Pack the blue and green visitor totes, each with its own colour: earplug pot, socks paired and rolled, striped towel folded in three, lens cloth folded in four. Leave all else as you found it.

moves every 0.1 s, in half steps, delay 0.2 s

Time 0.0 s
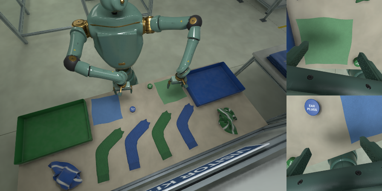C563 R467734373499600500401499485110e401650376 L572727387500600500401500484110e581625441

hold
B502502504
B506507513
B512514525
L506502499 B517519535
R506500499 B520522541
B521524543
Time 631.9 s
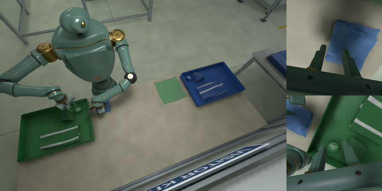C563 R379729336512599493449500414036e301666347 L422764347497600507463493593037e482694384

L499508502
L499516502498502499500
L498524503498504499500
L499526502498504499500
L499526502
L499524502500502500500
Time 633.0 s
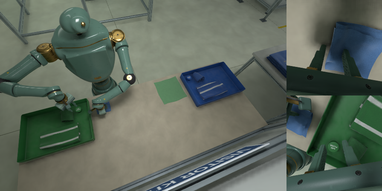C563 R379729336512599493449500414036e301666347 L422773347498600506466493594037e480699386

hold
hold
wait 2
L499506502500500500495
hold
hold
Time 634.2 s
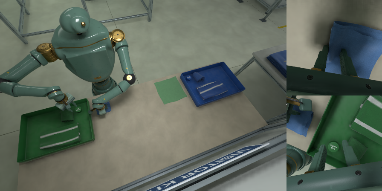C563 R379729336512599493449500414036e301666346 L422773347498600505466494594026e480700386

L499504504502500501496
L498504506
L498506506502500501495
L498506506
L500506507503500500495
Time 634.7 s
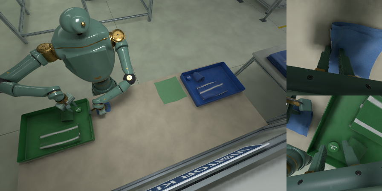C563 R379729336512599493449500414036e301666346 L422773348497600506466493594015e480700386

hold
L501506506500500500497
L500506507500500500500
L500506507502500501497
L498506506
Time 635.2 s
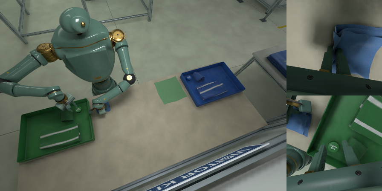C563 R379729336512599493449500414036e301666346 L422773349497600507466492594009e480700386

L499506504503500500497
L500506507
L500506507500500500500
hold
hold
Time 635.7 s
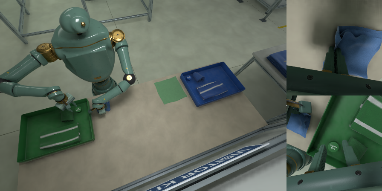C563 R379729336512599493449500414036e301666346 L421773349497600509466491594003e480700386

L499500504500500500504
L499494504
L500488503503500500500
L500482503
L498478503503500502500
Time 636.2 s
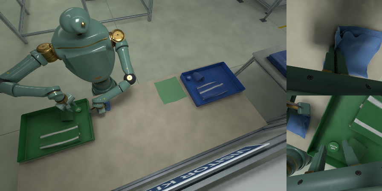C563 R379729336512599493449500414036e301666346 L421773350497600508466491594003e481700386

L499476504
L499476504504500501500
L498476506
L497474508504500501500
L497472510
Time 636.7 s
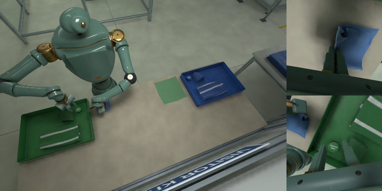C563 R379729336512599493449500414036e301666346 L421767351496599511466488593003e482697385

L496470512503500502500
L495470514504500501500
L496470515504500501500
L495470514504500501500
L497474510503500502500
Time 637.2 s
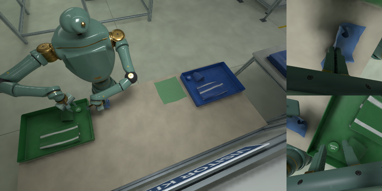C563 R379729336512599493449500414036e301666346 L420760354495599514466485593003e483693384

L498480509503500502500
hold
hold
L499500502
hold
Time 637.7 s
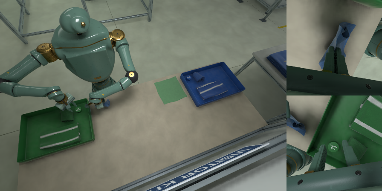C563 R379729336512599493449500414036e301666346 L419755356494598516466483593003e485689384

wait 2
L500490503
L501482506
L500472507
L498468509
L499466512
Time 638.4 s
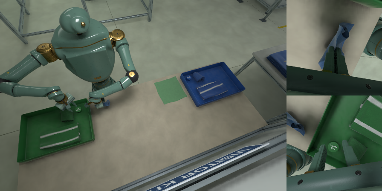C563 R379729336512599493449500414036e301666346 L419753356494599516466483593003e485688383

L499466512
L501466511
L503466510501498498500
L510472510501490498500
L517476508502484501500
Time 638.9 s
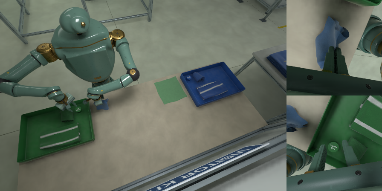C563 R379729336512599493449500414036e301666346 L419744359494599516466483592003e487682383

L522480507502480501500
L525480507500478500500
L524482508500478500500
L522482507500480500500
L524482505501478498500
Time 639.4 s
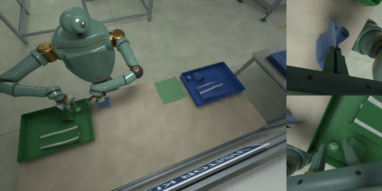C563 R379729336512599493449500414036e301666346 L424738361491599515452483586003e493677385

L525480507501478498500
L524482508500478500500
L522482507500480500500
L524482505502480501500
L524480505502478501500
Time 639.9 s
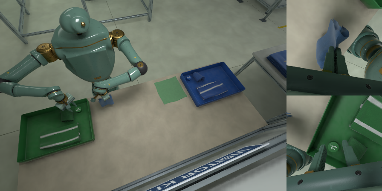C563 R379729336512599493449500414036e301666347 L431734362489599513436483575003e500672388

L521484506500480500500
L515488507500486500500
L508492503
hold
hold
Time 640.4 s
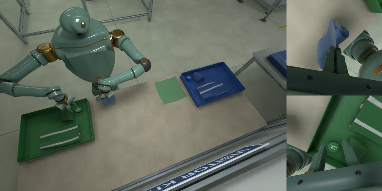C563 R379729336512599493449500414036e301666347 L436730364486598511425482564003e506669393

L500500500
hold
hold
hold
hold
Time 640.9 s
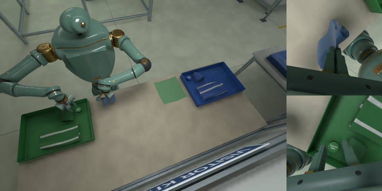C563 R379729336512599493449500414036e301666346 L436730363486598511425482564003e506668393

hold
hold
L505498504500494500500
L511496506500490503500
L520494510501484506500
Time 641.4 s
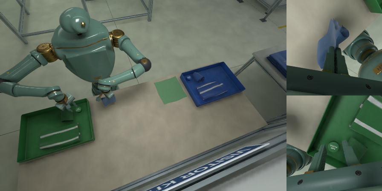C563 R379729336512599493449500414036e301666346 L436730364486598511425482564003e506668393

L526492512503480510500
L529490515503476510500
L530490513501476511500
L529490512501476511500
L529490512504476511500
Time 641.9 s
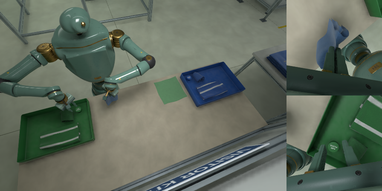C563 R379729336512599493449500414036e301666347 L442728366478597509417477550003e513669399

L530490513503476510500
L530490513501476511500
L530490513501476511500
L530490513503476510500
L530490513503476510500
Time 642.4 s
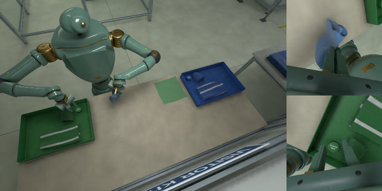C563 R379729336512599493449500414036e301666347 L449726369467594505411467531003e523669412

L530490513503476510500
L530490513501476511500
L529490512501476511500
L530490510501476511500
L531490512503476510500
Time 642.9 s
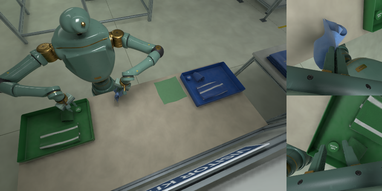C563 R379729336512599493449500414036e301666347 L457723372458591498410458510003e530670425

L531490512503476510500
L530490513503476512500
L531490512501476511500
L531490512503476510500
L530490510503476510500
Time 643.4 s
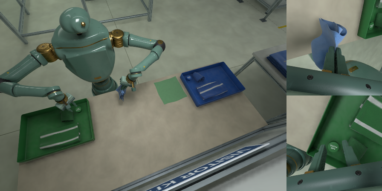C563 R379729336512599493449500414036e301666347 L465721375450586490414449490003e534670439

L529490512501478511500
L523492510501482508500
L515496507501488506500
L509498502500494503500
hold
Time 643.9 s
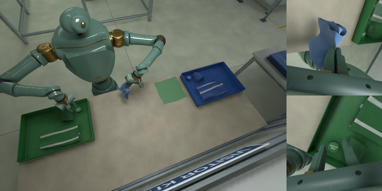C563 R379729336512599493449500414036e301666347 L472719378446582481422443474003e535670452

hold
hold
hold
hold
hold
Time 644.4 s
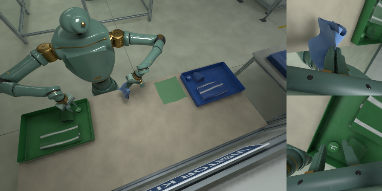C563 R379729336512599493449500414036e301666346 L473719378446582481423442473003e535670454

hold
B500502500
L499498502500498500500 B500506500
B500510500
B500514500
L502500501 B500518500
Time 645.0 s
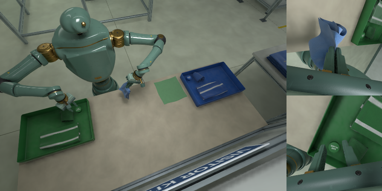C563 R380729337512599493449500414036e302666347 L474719378446582480423443472003e536670454

B500521500
B500525501
B500529501
B500532500
B500535500
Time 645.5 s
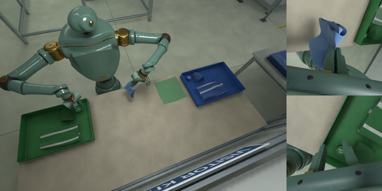C563 R390729340512599493449500414036e311666350 L485719382446582480423443472003e545670458

B501539500
B501542501
B500546501
B500548501
B500550500
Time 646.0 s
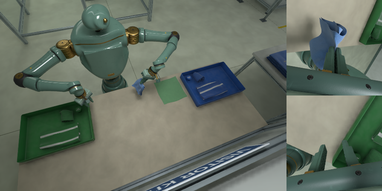C563 R409729347512599493450500414036e329666356 L503719389446582480423443472003e563670464

B500553500
B500555501
B500557501
B501559501
B501561501
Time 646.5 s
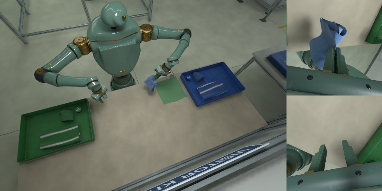C563 R435729356512599493450500414036e354666365 L529719398446582480423443471003e588670474

B500562501
B500563500
B500563500
B500565501
B500565501
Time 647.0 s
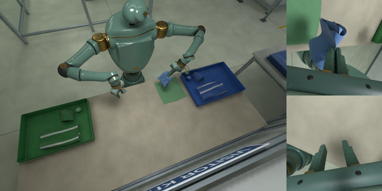C563 R465729367512599493450500413036e384666375 L559719409446582480423442471003e618670485

B501565501
B501565501
B500564501
B500563500
B500563500
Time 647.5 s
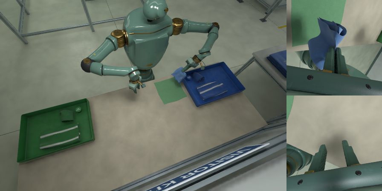C563 R498729378512599493450500413036e416666387 L591719421446582480423442471003e649670497

B500562501
B500561501
B501559501
B501557501
B500555501
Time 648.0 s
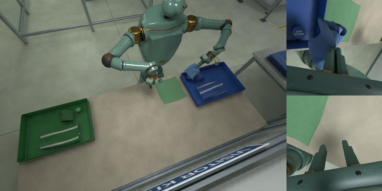C563 R528729390512599493450500413036e447666398 L622719432446582480424442471003e680670508

B500553500
B500551500
B500548501
B500545501
B501542500
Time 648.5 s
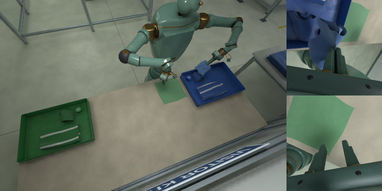C563 R554729399512599493451500413036e474666407 L648719442446582479424442471003e706670518

B501539500
B500536501
B500532501
B500529500
B500525500
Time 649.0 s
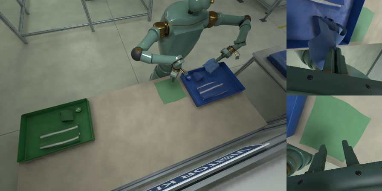C563 R574729406512599493451500413036e494666415 L668719450446582479424442471003e726670526

B500522500
B500518500
B500514500
B500510500
B500506500
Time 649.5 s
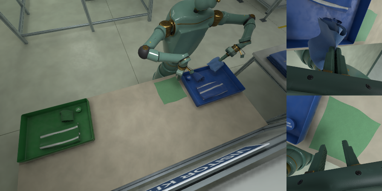C563 R585729410512599493451500413036e506666419 L679719454446582479424442471003e738670531

hold
hold
hold
hold
hold
